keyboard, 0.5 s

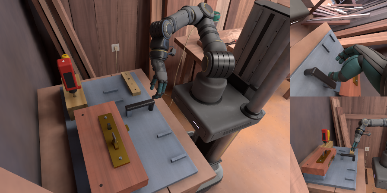R 65 447 492, -26 96 -11, 26 -4 -96, 37, tips 13 14 104, 18 64 105, 3 64 105. Base. Camera 1420, 5 69 72, 100 -7 0

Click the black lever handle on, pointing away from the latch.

> a1 f27 w11 i1 q5 j1
